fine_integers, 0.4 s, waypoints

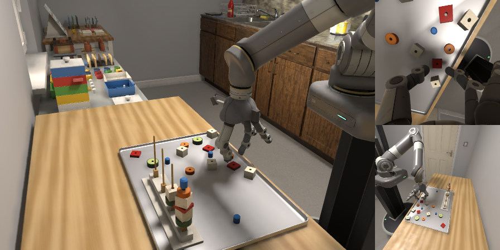R 427 -4 60, 1 0 -100, -89 -45 -1, 37, tips 0 -32 176, 30 125 156, 0 29 178, -30 122 159. Base. Camera 754 709 519, -22 -87 -44, -97 24 1
42677,-377,5964,-26697,16430,-60,3739,0,-3158,17600,3034,12517,15645,0,2912,17804,-3034,12227,15920,0,0,0

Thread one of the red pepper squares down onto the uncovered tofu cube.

42664,-395,3601,-26846,16234,-50,3714,0,-3209,17593,3034,12506,15656,0,2854,17799,-3034,12483,15675,-2,1,0
